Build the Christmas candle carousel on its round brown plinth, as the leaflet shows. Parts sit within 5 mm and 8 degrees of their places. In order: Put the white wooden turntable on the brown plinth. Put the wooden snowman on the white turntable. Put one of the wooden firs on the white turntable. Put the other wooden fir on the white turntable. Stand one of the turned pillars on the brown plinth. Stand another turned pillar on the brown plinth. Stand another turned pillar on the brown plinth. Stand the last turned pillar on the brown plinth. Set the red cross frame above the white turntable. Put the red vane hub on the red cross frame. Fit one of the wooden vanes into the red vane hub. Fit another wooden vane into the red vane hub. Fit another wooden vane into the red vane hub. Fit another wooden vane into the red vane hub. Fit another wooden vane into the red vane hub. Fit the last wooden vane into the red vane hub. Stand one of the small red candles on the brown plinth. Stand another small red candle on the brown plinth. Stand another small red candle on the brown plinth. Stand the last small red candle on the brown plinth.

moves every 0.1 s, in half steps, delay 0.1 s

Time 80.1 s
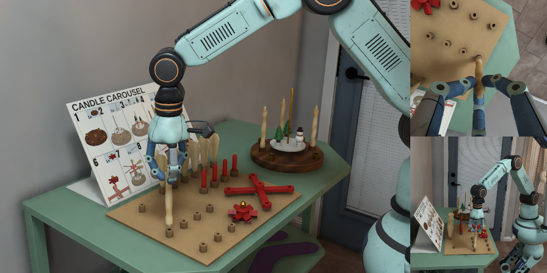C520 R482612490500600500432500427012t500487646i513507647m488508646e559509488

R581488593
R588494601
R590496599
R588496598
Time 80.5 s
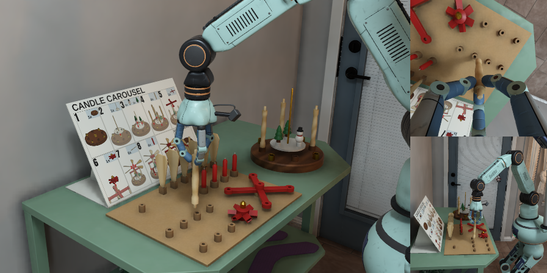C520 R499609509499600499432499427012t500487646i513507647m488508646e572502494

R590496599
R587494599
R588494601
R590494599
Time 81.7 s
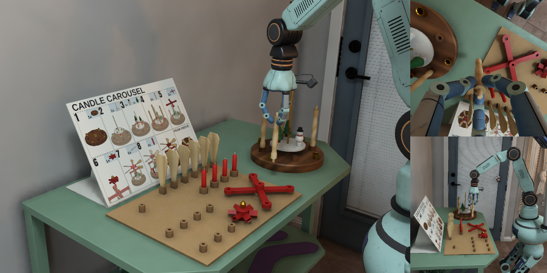C520 R556605574499600499432499427012t500487646i513507647m488508646e594496511

R581492593
R562502572503502501500
R536520541
R515524516502500499500
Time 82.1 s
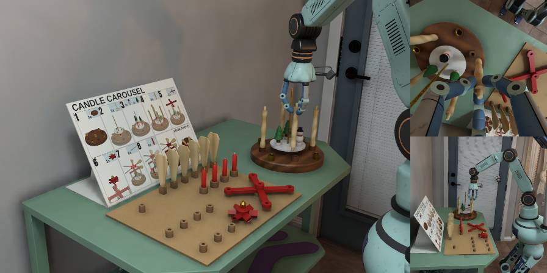C520 R572604593498600499431498427012t500488646i513507647m488508646e598500521

hold
hold
R500500500502500499500
hold
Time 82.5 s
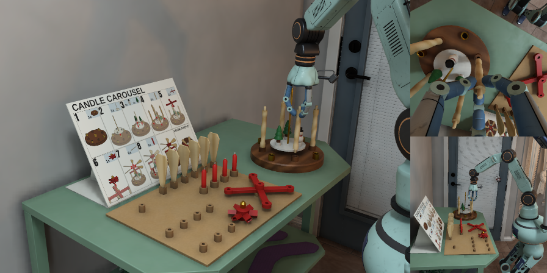C520 R574607595499600500431499427012t500488646i513507647m488508646e598501523

hold
R498510501497500499500
R499520503
R500524504497498499500
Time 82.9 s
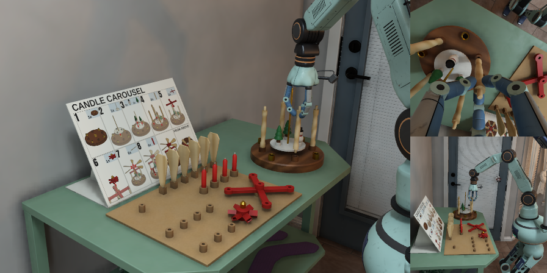C520 R574607595499600500431499427012t500488646i513507647m488508646e598502524

R499522503
R500520500
R500516500
R500510500
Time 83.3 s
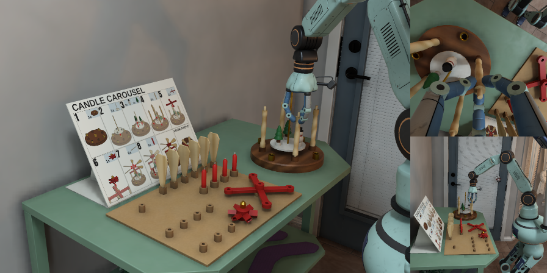C520 R574613596500600499432499427012t500488646i513507647m488508646e597504527

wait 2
Rt500506497i491496495m508495495
R500500500t500500501i499500500m501500500
Rt500498500i502501500m498501500
Rt500496500i503502500m497502500
Rt500489499i509505499m491505499
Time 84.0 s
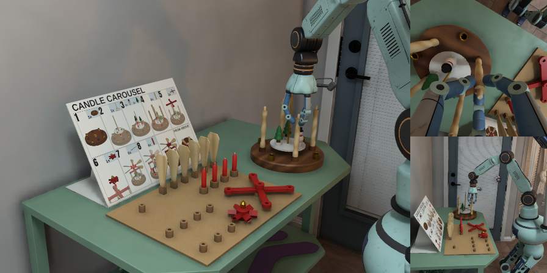C520 R574613596500600499432499427016t500486647i514508647m486509647e597504527

Rt500481499i516509499m484509499
Rt500485500i513508500m487507500
Ri508505500m492504500
Rm498501501
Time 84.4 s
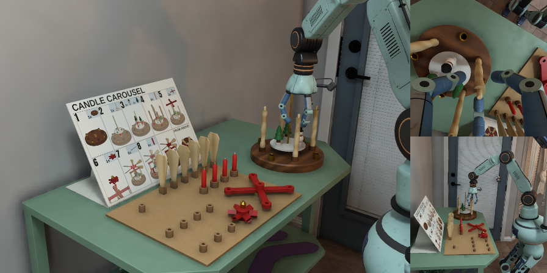C520 R574613596500600499432499427049t500468646i528516646m472516646e597504527

R500490500
R500472500
R500458488500502500500
R498452468500506500500i499500500
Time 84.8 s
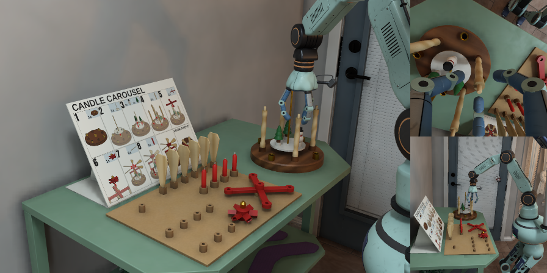C520 R574608595500600499432499427050t500467646i529517646m471517647e598502524

R492472439500512500500
R481510410500518500500
R464540399500522500500
R446554408500522500500
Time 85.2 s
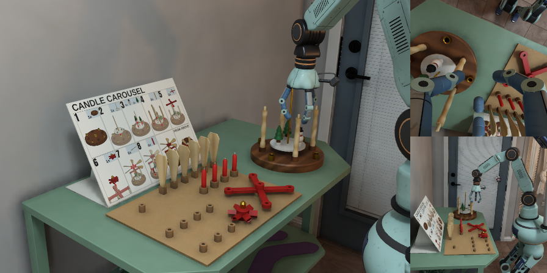C520 R570609578500600499423499436050t500467646i528517646m471516647e598496513

R431560418500522500500
R424560425498522501500
R421560425498522501500
R422556422500522500500
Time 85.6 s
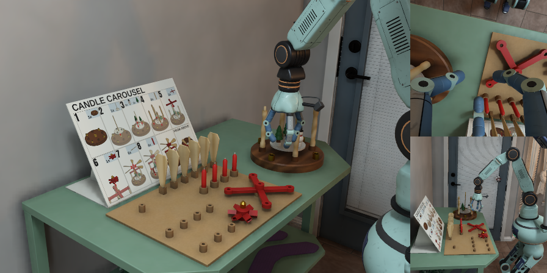C520 R557620563500600500415500448050t500467646i528517646m471516647e593497511

R426552421500522500500
R435546428499520503500
R451544446499514503500
R474540471
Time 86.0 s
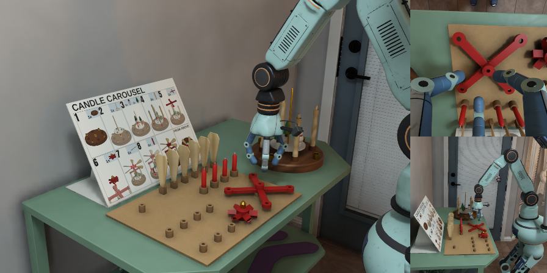C520 R542631547500600500408500461050t500467646i528517646m471516647e583500510

R491530489498502501500
hold
hold
hold
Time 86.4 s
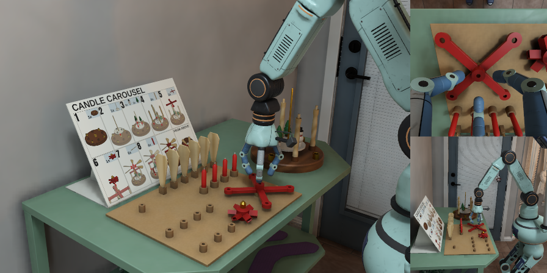C520 R540636544500600500407500463050t500467646i528517646m471516647e579503512

hold
R501512502t500505500i497498500m505497500
R500522500502500499500
R500528500i496498500
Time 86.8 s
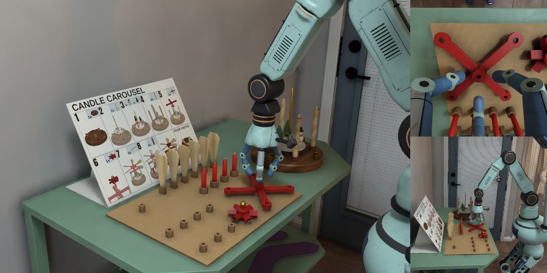C520 R540638544500600500407500463046t500470646i527516646m474515647e579503512

R502528499t500504500i496498500m505497499
R502524499t500504500i497498500m505497499
R500518500t500504500i497498500m505497500
R498510501t500504500i497498500m504498500
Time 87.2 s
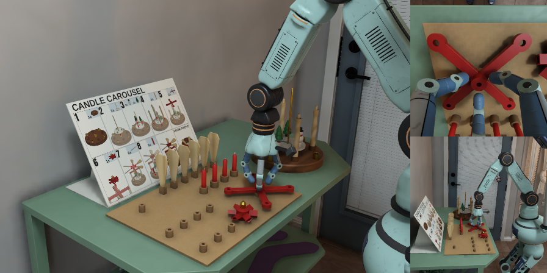C520 R540643544500600500407500463034t500475646i523513646m480512646e575507515

Rt500504500i497498500m504498500
Rt500504500i496498500m504498500
Rt500504500i496498500m504498500
Rt500504500i496498500m504498500
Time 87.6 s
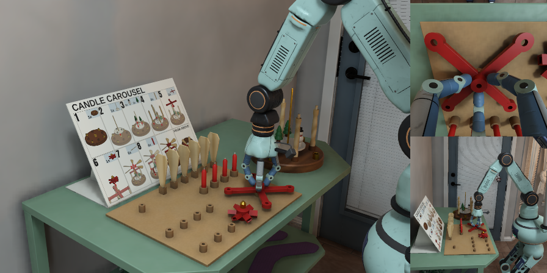C520 R540644544500600500407500463025t500480646i519511646m484510646e575507515

Rt500505500i496498500m504497500
R500496500t500501500i499499500m501499500
R500480500t500506497i493495496m508495495
R503458505t500511494i485491492m515491491
R514436534t500515492i481489489m519489488
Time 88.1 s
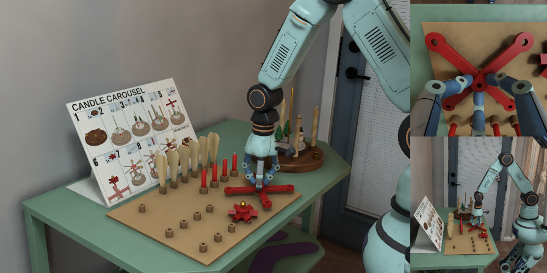C520 R540641544500600500407500463020t500482647i517510646m486508646e577505513

R528424563
R538420585m517490489
R542420596m517490490
R544420602
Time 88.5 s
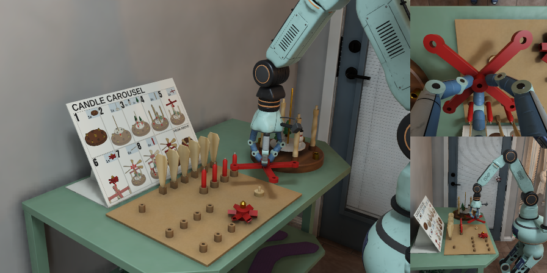C520 R545627556500600500407500463019t500483646i517510646m487508646e585500512

R544418602
R543416601
R544418598
R542420596
